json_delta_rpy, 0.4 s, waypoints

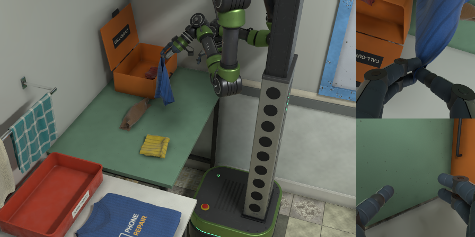R 302 -255 132, 47 0 -88, 88 0 47, 60, tips 0 -39 145, 12 38 147, -12 38 147. L 421 54 331, 72 -7 -69, -8 98 -19, 0, tips 0 5 142, 12 -1 145, -12 -5 143. Base. Camera -290 1824 1401, 27 -75 -60, -94 -34 1

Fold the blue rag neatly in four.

{"right": {"position": {"x": -0.2, "y": 0.2, "z": 0.5}, "rotation": {"roll": 0.0, "pitch": -0.2, "yaw": 0.0}, "grip": 0.47, "thumb": {"thumb_x": 0.0, "thumb_y": 0.3, "thumb_z": 0.0}, "index": {"index_x": 0.0, "index_y": -0.4, "index_z": 0.0}, "middle": {"middle_x": 0.0, "middle_y": -0.4, "middle_z": 0.0}}, "left": {"position": {"x": 1.5, "y": 13.3, "z": 0.0}, "rotation": {"roll": 11.8, "pitch": -2.8, "yaw": -0.7}, "thumb": {"thumb_x": 0.0, "thumb_y": -13.3, "thumb_z": -7.2}, "index": {"index_x": 0.0, "index_y": 14.2, "index_z": -7.7}, "middle": {"middle_x": 0.0, "middle_y": 7.4, "middle_z": -3.2}}, "base": {"forward": -0.4, "left": 0.1, "turn_left": 0.0}}
